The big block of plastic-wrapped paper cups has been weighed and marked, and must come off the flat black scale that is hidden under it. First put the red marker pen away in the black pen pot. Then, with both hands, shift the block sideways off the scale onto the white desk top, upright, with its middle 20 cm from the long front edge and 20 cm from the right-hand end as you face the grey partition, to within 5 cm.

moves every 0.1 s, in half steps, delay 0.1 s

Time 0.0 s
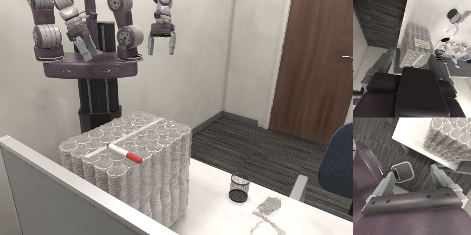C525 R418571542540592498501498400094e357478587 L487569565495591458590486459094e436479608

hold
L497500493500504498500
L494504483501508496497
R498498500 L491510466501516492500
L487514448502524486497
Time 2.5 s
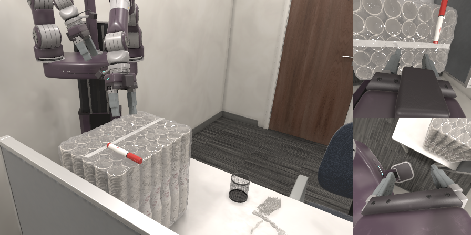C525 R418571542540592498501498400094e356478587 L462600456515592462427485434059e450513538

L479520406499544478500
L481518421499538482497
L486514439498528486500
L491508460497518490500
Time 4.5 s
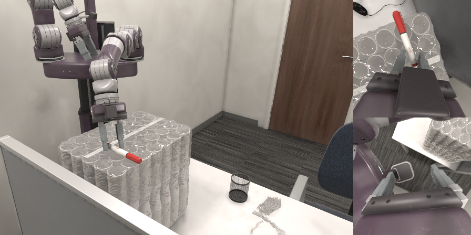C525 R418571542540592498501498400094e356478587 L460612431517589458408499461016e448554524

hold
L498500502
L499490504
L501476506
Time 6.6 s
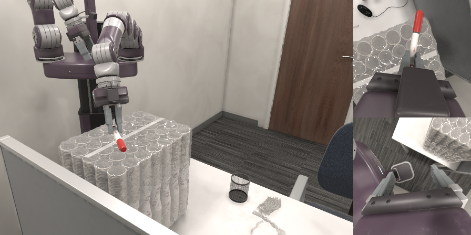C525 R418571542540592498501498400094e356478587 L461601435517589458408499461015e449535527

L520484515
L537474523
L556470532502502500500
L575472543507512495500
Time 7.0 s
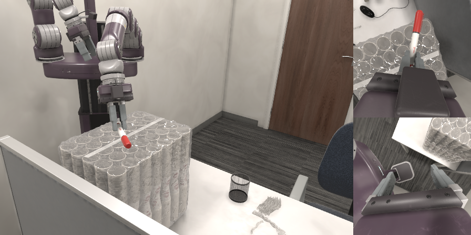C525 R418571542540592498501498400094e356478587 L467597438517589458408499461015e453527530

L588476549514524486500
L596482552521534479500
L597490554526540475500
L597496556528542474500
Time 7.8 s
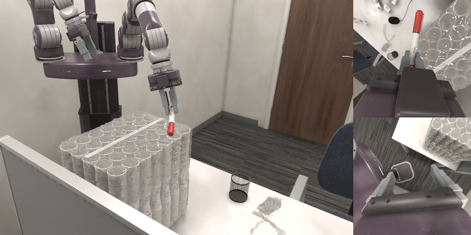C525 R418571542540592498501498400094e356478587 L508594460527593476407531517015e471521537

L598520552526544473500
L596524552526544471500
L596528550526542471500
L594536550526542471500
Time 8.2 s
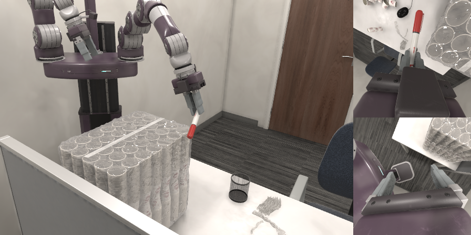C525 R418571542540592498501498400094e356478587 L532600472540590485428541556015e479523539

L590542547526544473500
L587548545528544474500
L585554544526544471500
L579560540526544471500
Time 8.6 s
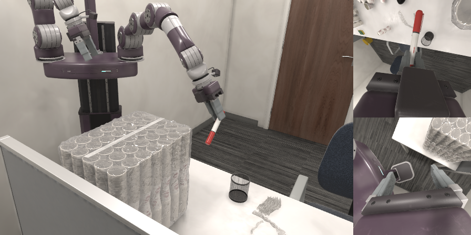C525 R418571542540592498501498400094e356478587 L549609481551585488454538580015e487530541

L574566537526544473500
L566574532526546473500
L561582529524546471500
Re498500498 L553586526524544471500e530576504
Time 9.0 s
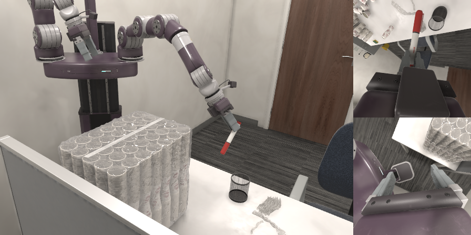C525 R418571542540592498501498400094e356478587 L565625489562577486490525596015e495542542

L542588520524544473500e526580504
L531582512521538477500
L521570507517532480500
L512548504512524486500
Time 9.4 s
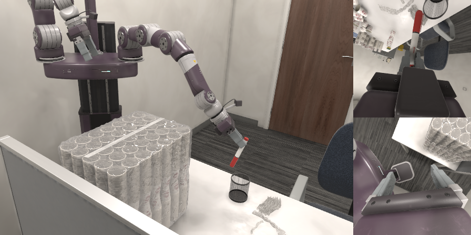C525 R418571542540592498501498400094e356479587 L574643493570569480521507597015e499559544

L504532503508516489500
L500516502503508494500
L498504502500504498500
hold
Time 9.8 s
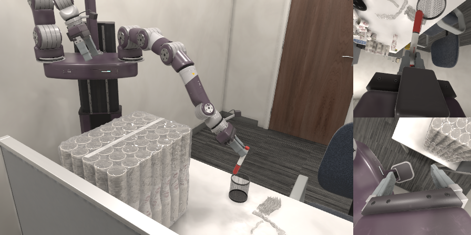C525 R418571542540592498501498400094e356479587 L575650493571566476531500595015e500564545

hold
hold
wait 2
L496496499
hold
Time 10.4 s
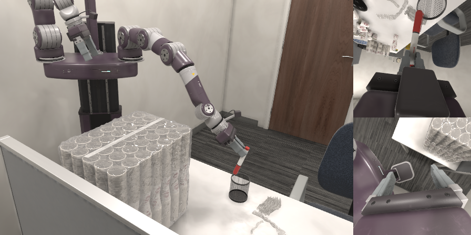C525 R418571542540592498501498400094e356479587 L575650493571566476532500595015e500564545

hold
hold
L503496508
L510496516
L519498525
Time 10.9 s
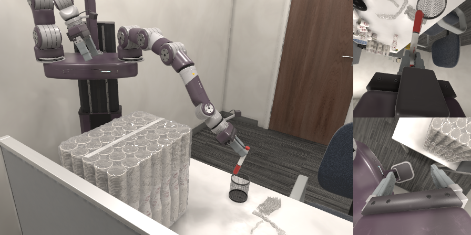C525 R418571542540592498501498400094e356479587 L576649494571566476532500595015e500564545

L524498530
L522496527
L516494518
L505496511
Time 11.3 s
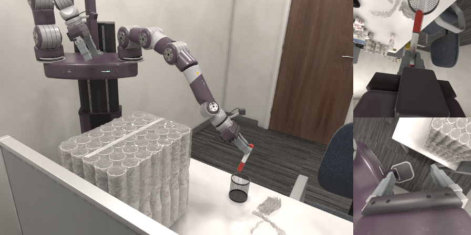C525 R418571542540592498501498400094e356479587 L581649499571566476532500595015e503564548

hold
hold
hold
R498500502 L498498502
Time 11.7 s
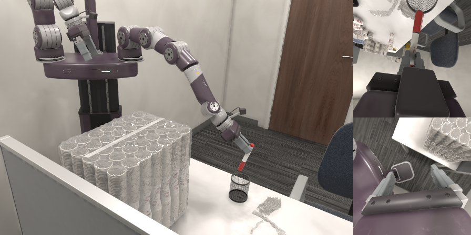C525 R418571542540592498501498400094e356479587 L582649499571566476532500595015e503564548

R498506502 L498506502
R498520502e502518498 L498518502e498524500
R497534504e500536500 L498530502e498536500
R497544504e502544498 L498542502e500546500
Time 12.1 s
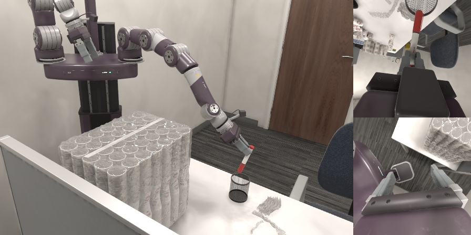C525 R418575542540592498501498400094e357482587 L581654499571566476532500595015e503569549

R496550501e505542495 L498546502e500552500
R496546501e505542497 L498544502e500550500
R498544502e502542498 L498542502e500546500
R497540504e500542500 L498538502e500544500
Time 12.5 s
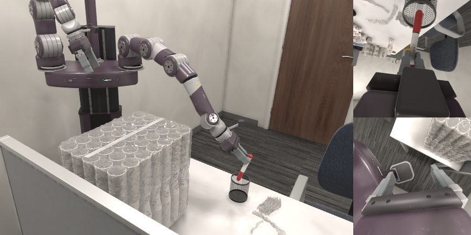C525 R418586542540592498501498400094e357491586 L582664499571566476532500595015e503579549

R495538503e500542500 L497538504e500542500
R496538501e500540500 L498536502e500542500
R498540502e502540498 L498538502e500542500
R498538502e500540498 L498536502e500540498
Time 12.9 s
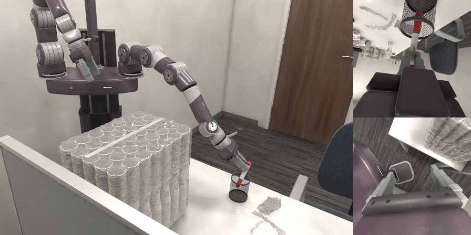C525 R418595542540592498501498400094e357500586 L582673499571566476532500595015e503588549

R498536502e500540500 L498534502e500538500
R498532502e498540502 L498530502e500534500
R495524503e495536505 L496520501e500524498
Re497520504
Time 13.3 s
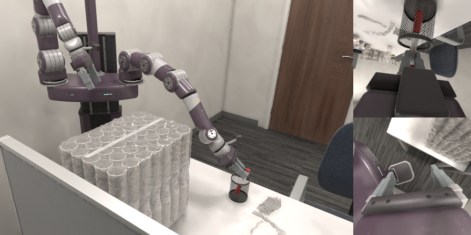C525 R418602542540592498501498400094e357509587 L582681499571566476532500595015e503595549

R498500502 L498498502
hold
hold
hold
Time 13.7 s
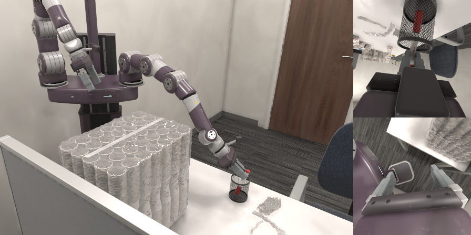C525 R418602542540592498501498400094e357509587 L582681499571566476532500595015e503595549

L498496502500500500525
hold
hold
hold
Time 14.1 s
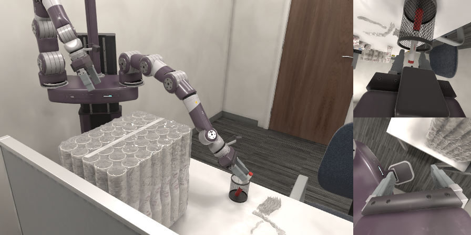C525 R418602542540592498501498400094e357509587 L582681499571566476532500595040e503595549

hold
hold
R497500495 L491490505
R497500490 L483478508
R496502485498500500500 L479454509
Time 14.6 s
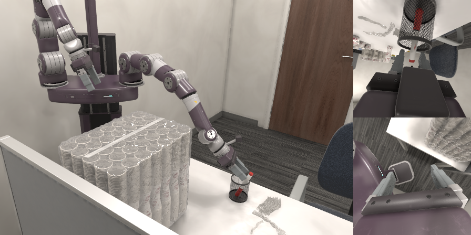C525 R418602541540592498501498400094e357509586 L580679500571566476532500595040e503592548

R496502483 L477434509
R495502475496500497500 L481414507498496500500
R497502465 L487408506494490501503
R496504455494500497500 L494424501479474505500
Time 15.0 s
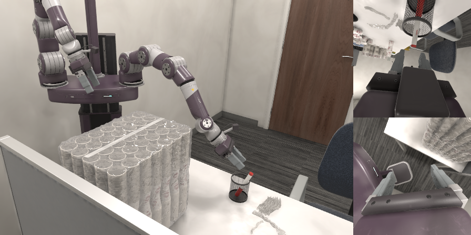C525 R418603535541591497501496400094e359510583 L577662501572565476529503596043e500575549

R497506447 L501446496464458509504
R498506443494502497500 L503456494458450510500
R498506441494502497500 L501458496456450510503
R496506441492500497500 L496458497456450510500
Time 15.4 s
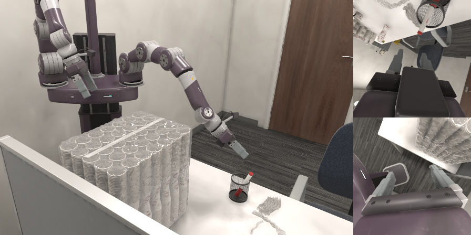C525 R418604522543590494501493400094e363511575 L577652500575564482495533594050e498569548

R494506441492500497500 L492460497456450512504
R496504441494502497500 L490462497456450512500
R496506441494502497500 L488466496456450512503
R496506441492500497500 L486468496456450512500
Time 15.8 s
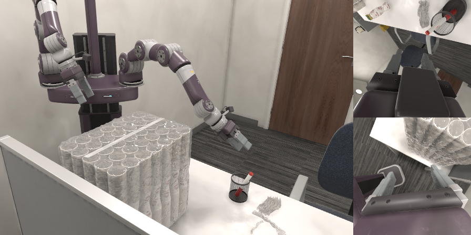C525 R417606509544589490500489401094e366514566 L576645499574566488459559570057e496565548

R498506441492500497500 L482468495456452512504
R498504441 L480468497458452512500
R496504441494500497500 L476472497458450514503
R497504439492500497500 L475472492458450514500
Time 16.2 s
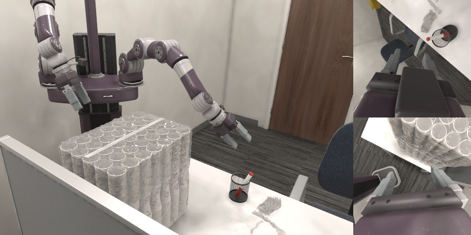C525 R417608496546588487500486401094e368518557 L572639497572569492435571527064e493561547

R497506439492502497500 L471474492457450516504
R496506441492502497500 L467476491459452516500
R498506441 L465474491459452516503
R498504441494500497500 L461476488459450518500
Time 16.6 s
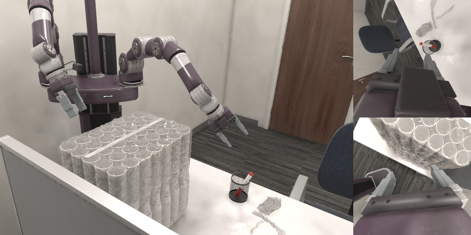C525 R417610482547587484500482402094e369522548 L566634495566575494425563479071e490557547

R498504441492500497500 L460478486461450521504
R497504439492502497500 L456476484461450521500
R497504439492502497500 L454476483462450523503
R498504441492500497500 L448476481462450525500
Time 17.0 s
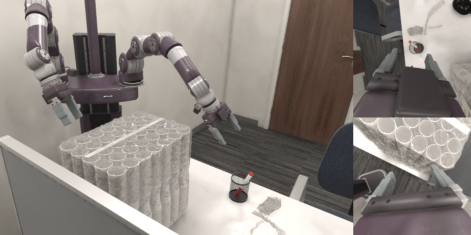C525 R417611469549585480499477403094e370528540 L557629491555583493434539436079e487553547

R498504441494500497500 L447474478462450525504
R497504439495502495500 L443474478466450525500
R498506441493502495500 L441472475466450527504
R498504443492500497500 L437470473467450532500
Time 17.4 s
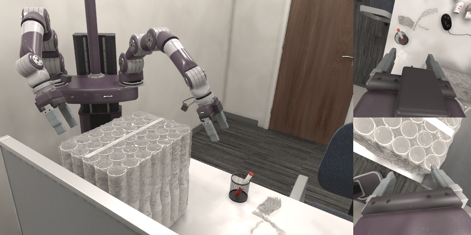C525 R416613456551583477498474403094e370536531 L545624485542590488460506408087e484549547

R498502445494500497500 L435468471469450532504
R499502451494502497500 L434466470469450534500
R500502460 L432466470471454534500
R498502471496500497500 L437466473475460533500
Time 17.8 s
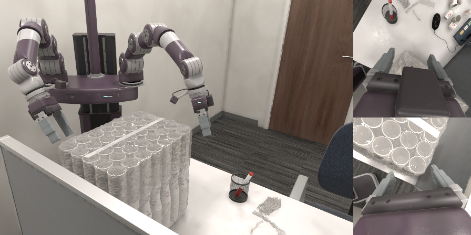C525 R416614445551582474498471404094e370544525 L531617478526594479498478402091e481545548

R497500481496500497500 L447470478482468528504
R498498486 L460476484487476520500
R500498488 L473482490492484515500
R499500494498500500500 L486490496
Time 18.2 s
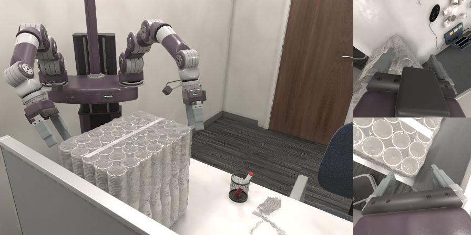C525 R416614441552581473498470405094e370548522 L522612474515595472522469407094e479543549

L494496499497498504500
hold
hold
hold
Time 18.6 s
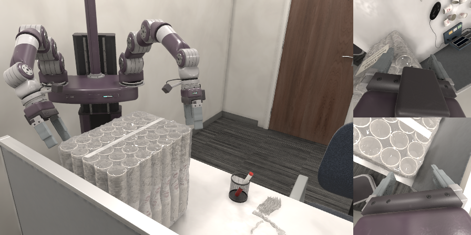C525 R416614440552581473498469405094e370548522 L522612473514595471523469408094e479542549

hold
R497498504
L499500504
R495496503
hold
R497498504
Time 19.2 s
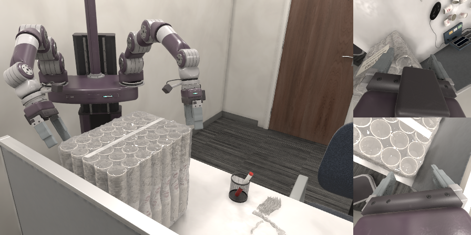C525 R416614441552581473498469405094e370548522 L522612474514595472523469408094e479542549

hold
R497504504 L498502502
R497512504 L497510504
R495528503 L497526506
R495546505 L497544508
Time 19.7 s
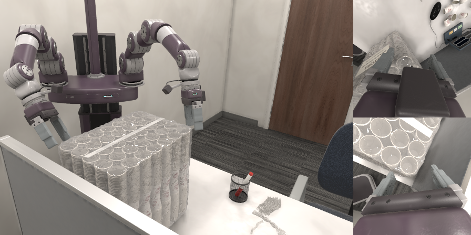C525 R416618441552581473498469405094e370549522 L522615474514595472523469408094e480543549

R497556506500498500500 L495554507500498500500
R501560508 L491556505
R507546509 L488542502
R513524510 L482522499
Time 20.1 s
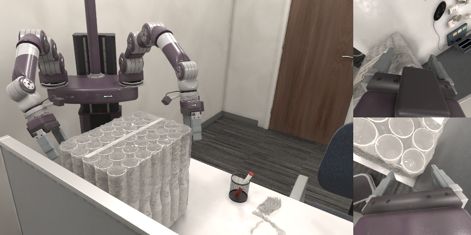C525 R417630442553581474499470405094e371554520 L521627474514595472523469408094e480547547

R513508510 L480506499
R513500510 L482498499
R509496507 L486496498
hold
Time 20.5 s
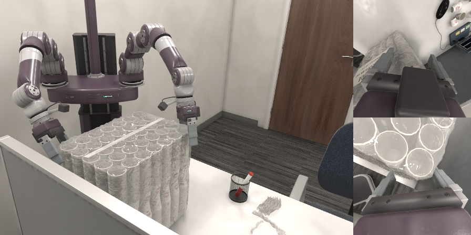C525 R418631443552581473498469405094e372554520 L518628474514595472523469408094e479546547

hold
R518492517 L495496505
R528488528 L504496517
R542488546 L517496535
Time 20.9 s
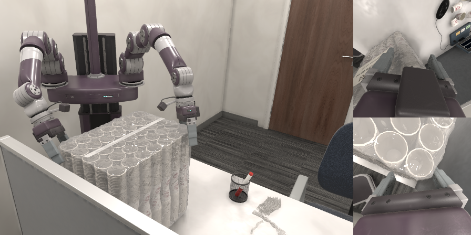C525 R419631444551582473498470405094e373551522 L519628475515595473523470407094e479546547

R552490562 L527496550
R559492571 L536496560
R561494571 L538496562
R561496569 L538494560
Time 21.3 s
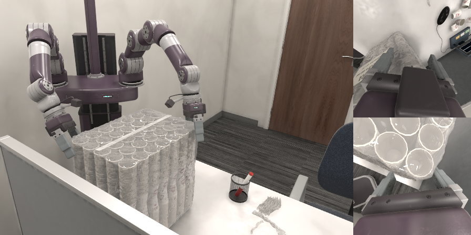C525 R427630455551581472497469405094e378544528 L527628486515595473523470407094e483542554

R557498567 L536496558
R557498569 L536498558
R557498571 L536502558
R557500571 L536506560
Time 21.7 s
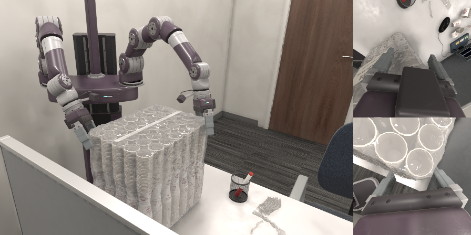C525 R438629467551581471497469405094e383539536 L537629499515595473523470407094e488540560

R555504570 L538506560
R555506570 L538504558
R553504570 L538504558
R553500570 L538506560
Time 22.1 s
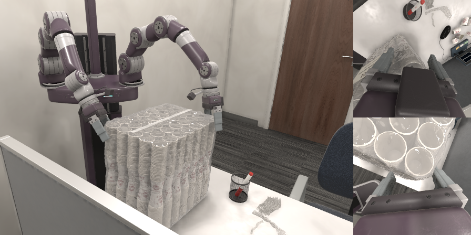C525 R448629480552581471496469405094e388537542 L547630511515595473522470407094e493540567

R555500570 L540506562
R557496571 L542504562
R555494568 L540504560498498502500
R552494564 L537504556
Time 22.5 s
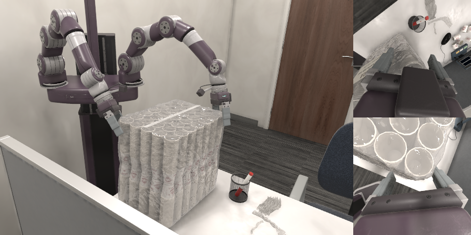C525 R459630494551581472496469405094e394535549 L557631524515595473522470407094e499541573

R547494555 L529504551
R540492546 L524502542
R535492541 L519502535
R533492539 L518502533
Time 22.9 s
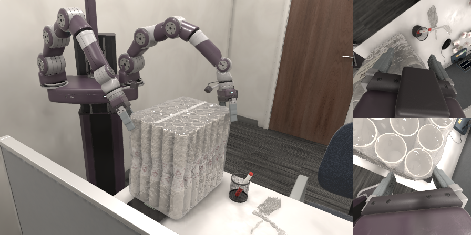C525 R467630505552581472497470405094e398534554 L566631535515595473523470407094e502542577

R533492537 L518502531
R530492533 L514502528
R524492528 L509502521
R518492519 L502502512
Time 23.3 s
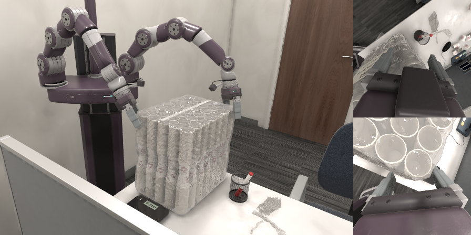C525 R471630510551581473497470405094e401534556 L570631541515595473523470407094e505543580

hold
hold
hold
R500488500498496500500 L499498504
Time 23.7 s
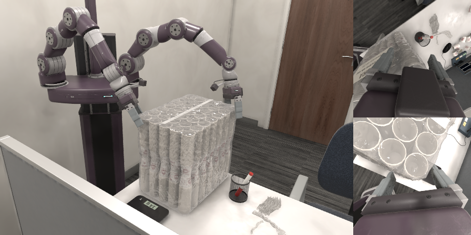C525 R472631511551581473498470405094e401534556 L571631542515595473523470407094e505543580

R488482496500496502500 L509492507498498500500
R475466494501498504500 L523472511501496496500
R464448495503500508500 L528450514503496494500
R460428498506500513500 L524424518505496491500
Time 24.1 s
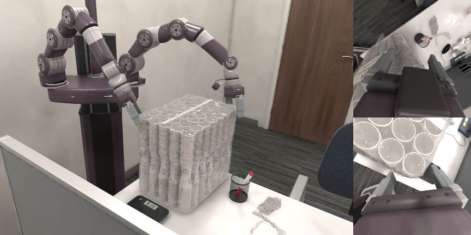C525 R469625511549583475500471404094e397529557 L574628543517595474524471407094e506543581

R458414500508500517500 L516408518508496489500
R460414500504502515500 L508408517507496491500
R465426503503502510500 L502422514
R475446503 L501446510502500498500
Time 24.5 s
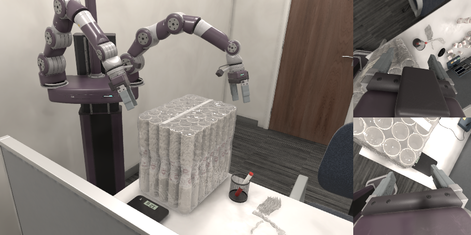C525 R460608510540589477502474403094e388521562 L578610547524595479525473407094e501536583

R486466502 L501466506
R494484501 L500482502
R496492501
hold
